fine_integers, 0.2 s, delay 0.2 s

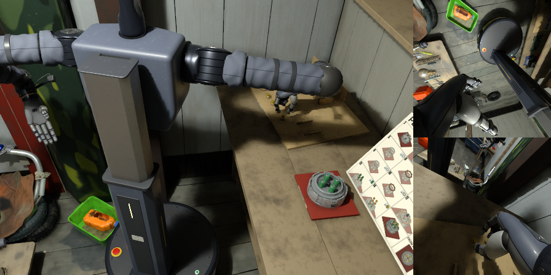R 392 -445 859, 0 0 -100, -6 100 0, 11, tips 15 29 124, 15 65 126, 6 44 74, -10 40 66, -21 39 59. L 11 376 912, -63 -77 -9, -1 -11 99, 96, tips 15 12 123, 21 -106 124, 4 -106 125, -13 -107 122, -28 -104 102. Base. Camera -802 -437 1798, 70 19 -69, 25 -97 -1
39247,-44466,85902,919,-31370,62,1069,1508,2860,12415,1505,6507,12569,627,4351,7447,-1014,4037,6638,-2106,3896,5941,1107,37644,91185,16105,-5167,-5579,9600,1507,1202,12308,2107,-10567,12423,399,-10621,12530,-1253,-10690,12154,-2813,-10438,10221,0,0,0

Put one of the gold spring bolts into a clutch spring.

39300,-44479,83793,921,-31455,31,1085,1491,2891,12441,1481,6519,12569,626,4330,7380,-1022,4044,6673,-2072,3897,5939,1111,37650,91181,16099,-5166,-5580,9600,1507,1202,12308,2107,-10568,12423,399,-10621,12530,-1252,-10690,12154,-2813,-10438,10222,4,-2,1
